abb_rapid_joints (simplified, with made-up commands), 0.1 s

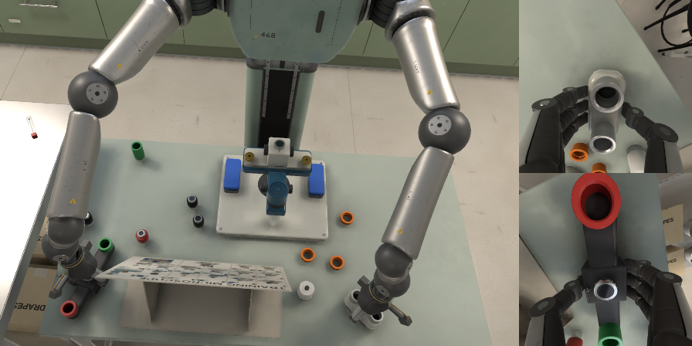R joints 78 36 -127 40 -52 25 -148, 608 -488 28, -1 0 -100, -27 -96 1, 51, tips 0 -35 145, 23 34 147, 0 34 147, -23 34 146. L joints 82 17 -126 49 -54 18 -96, 647 244 36, -1 -1 -100, 70 -72 0, 41, tips 0 29 144, 23 -30 146, 0 -30 146, -23 -30 146. Torso joints 785. Base. Camera 983 -72 1182, -54 2 -84, -5 100 5
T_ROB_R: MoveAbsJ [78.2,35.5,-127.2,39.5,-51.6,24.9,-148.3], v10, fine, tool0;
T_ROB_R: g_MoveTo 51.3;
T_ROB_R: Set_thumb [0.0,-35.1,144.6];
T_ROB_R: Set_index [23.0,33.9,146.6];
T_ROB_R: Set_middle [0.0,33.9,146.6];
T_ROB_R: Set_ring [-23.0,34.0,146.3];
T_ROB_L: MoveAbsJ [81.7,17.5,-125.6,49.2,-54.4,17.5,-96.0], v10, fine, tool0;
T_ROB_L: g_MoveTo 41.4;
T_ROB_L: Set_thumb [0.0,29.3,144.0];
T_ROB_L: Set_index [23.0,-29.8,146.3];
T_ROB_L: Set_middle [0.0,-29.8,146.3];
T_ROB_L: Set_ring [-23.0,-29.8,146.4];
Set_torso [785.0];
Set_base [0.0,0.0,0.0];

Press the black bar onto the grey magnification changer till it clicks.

T_ROB_R: MoveAbsJ [81.9,38.5,-126.0,45.2,-54.5,22.3,-146.7], v300, fine, tool0;
T_ROB_R: g_MoveTo 36.4;
T_ROB_R: Set_thumb [0.0,4.7,128.7];
T_ROB_R: Set_index [23.0,10.0,140.7];
T_ROB_R: Set_middle [0.0,10.1,140.7];
T_ROB_R: Set_ring [-23.0,10.2,140.4];
T_ROB_L: MoveAbsJ [81.8,17.8,-125.5,49.7,-54.2,17.2,-95.9], v20, fine, tool0;
T_ROB_L: g_MoveTo 26.7;
T_ROB_L: Set_thumb [0.0,-7.4,127.2];
T_ROB_L: Set_index [23.0,-7.1,140.1];
T_ROB_L: Set_middle [0.0,-8.1,140.0];
T_ROB_L: Set_ring [-23.0,-7.0,140.2];
